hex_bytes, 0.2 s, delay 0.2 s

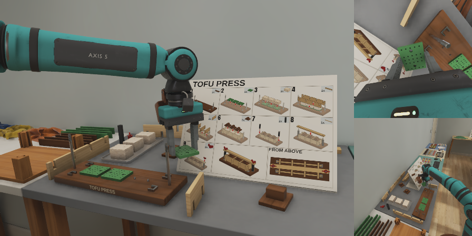R 1 236 676, 0 100 0, -90 0 -43, 57. Base. Camera 1185, -2 22 98, 100 7 0

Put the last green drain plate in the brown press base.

73C9CB8957FF812585930800800800
